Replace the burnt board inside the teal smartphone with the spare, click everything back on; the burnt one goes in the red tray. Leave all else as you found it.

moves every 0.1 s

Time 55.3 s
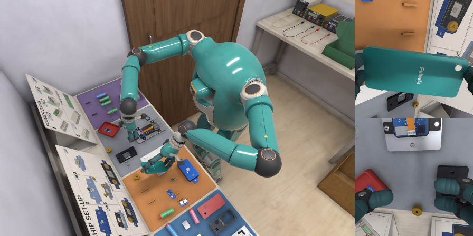C551 R445728413481597512554521419045t500468629i512530630m488530631e455664480 L483717361445578471437438452120t500570645i512434647m488432647e577661339

hold
hold
R500500500 B500501500
B500505501
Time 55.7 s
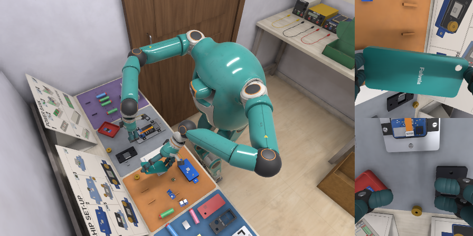C551 R445728412481597512554521418045t500468629i512530630m488531631e455664480 L483717361445578471437438452120t500570645i512434647m488432647e577661339

B499509503
B499514505
B499518506
B499522506
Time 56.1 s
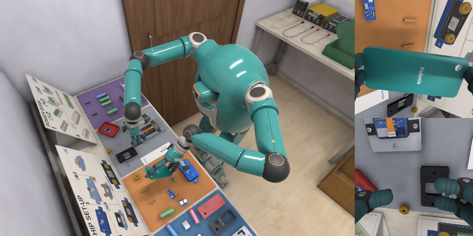C551 R449728406481597512555521419045t500468629i512530630m488531631e458664474 L487717356446578470438438451120t500570645i512434647m488432647e582661334

B499526507
B498529509
B498532510
B498534511
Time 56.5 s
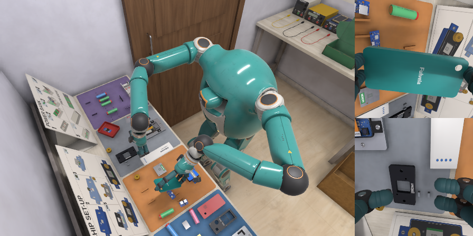C551 R458728393480597512557521421045t500468629i512530630m488531631e465664460 L498717343447578469439439450120t500570645i512434647m488432647e593661324

B498535511
B498536511
B498537511
B498536511
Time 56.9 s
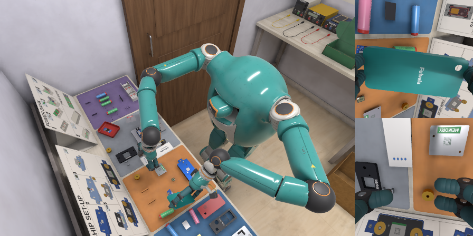C551 R472728374480597511560521423045t500468629i512530630m488531631e475664444 L513717326448578467441439447120t500570645i512434647m488432647e607661312

B498535511
B498533510
B498531509
B498529509
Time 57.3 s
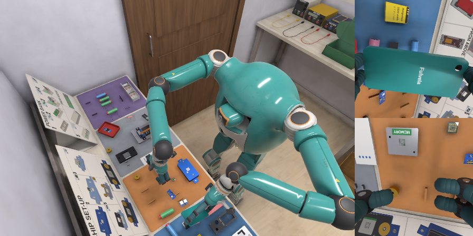C551 R483728359480597510562521425045t500468629i512530630m488531631e485664429 L526717312449578465443439446120t500570645i512434647m488432647e621661301

B499526508
B499522507
B499518505
B499513504
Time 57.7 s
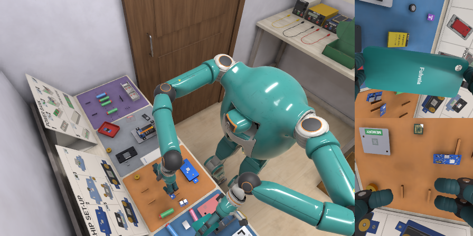C551 R491728349479597510564521426045t500468629i512530630m488531631e491664418 L535717304449578464444439444120t500570645i512434647m488432647e630661294

B500508503
B500504502
hold
hold
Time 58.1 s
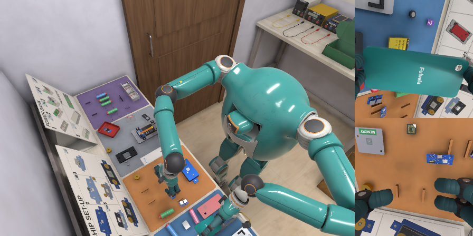C551 R492728348479597510564521426045t500468629i512530630m488531631e493664416 L536717302450578464444439444120t500570645i512434647m488432647e633661292

hold
hold
hold
R501503500
R501507500
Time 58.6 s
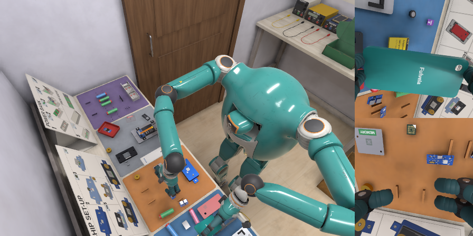C551 R492729348479597510564521426045t500468629i512530630m488531631e493664416 L536717302450578464444438444120t500570645i512434647m488432647e633661292

R502513500
R503517500
R503520500
R502520500
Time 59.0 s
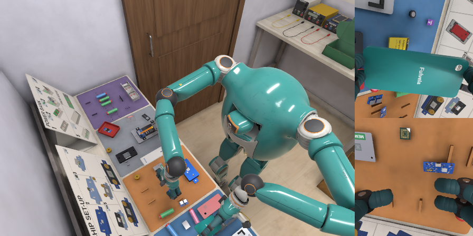C551 R494737348479597510564521426045t500468629i512530630m488531631e493668416 L536717302450578464444439444120t500570645i512434647m488432647e633661292

R502517500
R501511499
R500506500
R500503500
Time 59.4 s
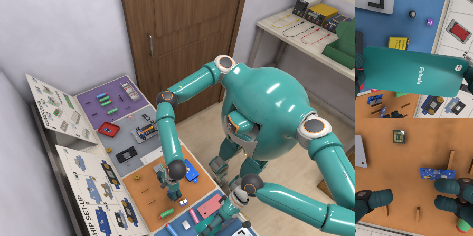C551 R494741348479597510564521426045t500468629i512530630m488531631e494671415 L536717302450578464444439444120t500570645i512434647m488432647e633661292

hold
hold
hold
R497503500
R494507501
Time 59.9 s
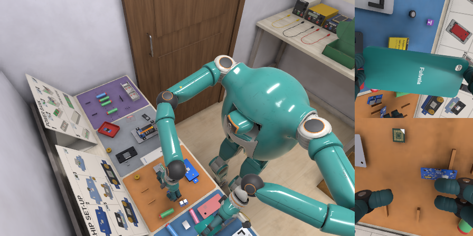C551 R493742348479597510564521426045t500468629i512530630m488531631e494672415 L536717302450578464444438444120t500570645i512434647m488432647e633661292

R493511501500501500500
R493512500
R495511500 Lt500487503i500511502m500507501
R497508501
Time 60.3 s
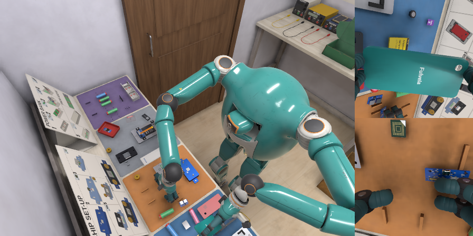C551 R491747348480597510564521426045t500468629i512530630m488531631e494675415 L536717302450578464444439444120t500570645i512434647m488432647e633661292

R498505501
R497503501
R496503501
R495503501
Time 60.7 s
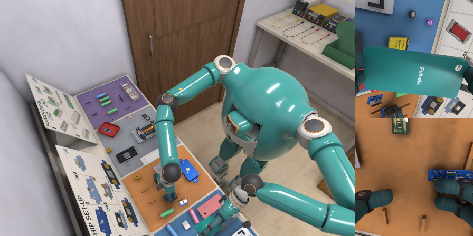C551 R489748348480597510564521426045t500468629i512530630m488531631e494676416 L536717302450578464444438444120t500570645i512434647m488432647e633661292

R492503502i500501501
R490502503
R490501503
R490499503
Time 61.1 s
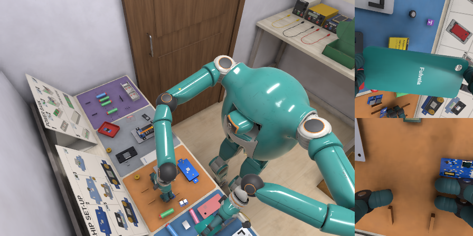C551 R485749349480597510564521426046t500468629i512531631m488531631e493676417 L536717303450578464444439444120t500570645i512434647m488432647e633661292

R491496502
R494493501
R498492500
R500494500
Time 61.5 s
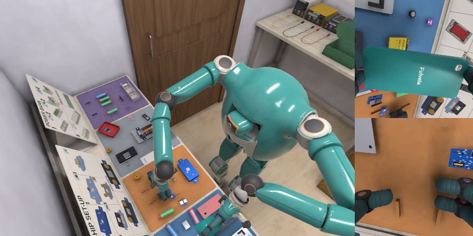C551 R483746350480597510564521426046t500468629i512531631m488531631e492675418 L536717302450578464444438444120t500570645i512434647m488432647e633661292

hold
R500499500
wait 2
R501499499
R502498499499500498500
